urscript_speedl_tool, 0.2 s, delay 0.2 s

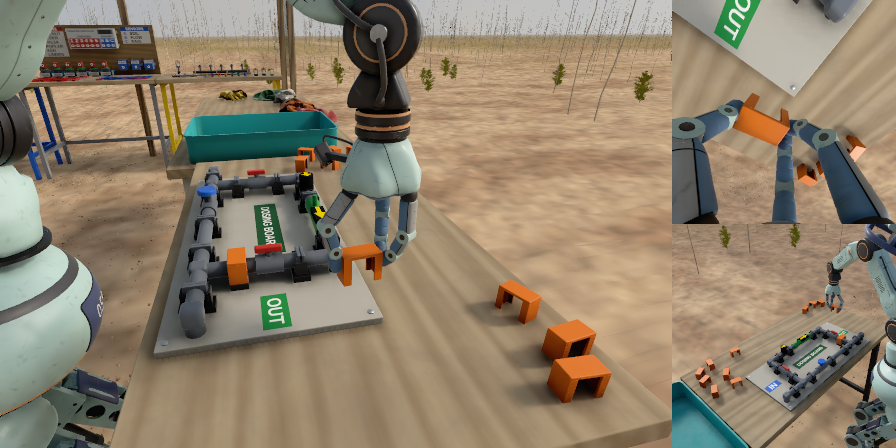R 53 250 432, 2 100 0, 94 -2 33, 29, tips 0 -56 146, 5 4 147, -4 4 147. Base. Camera 1197, 0 43 90, 100 1 0

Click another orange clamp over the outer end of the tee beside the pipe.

speedl(in_tool([0.137, -0.253, -0.021, 0.01, 0.00, 0.16]), a=5)
rq_move(170)
set_thumb([0.000, 0.000, 0.000])
set_index([0.000, 0.000, 0.000])
set_middle([0.000, 0.000, 0.000])
set_base([0.000, 0.000, 0.00])
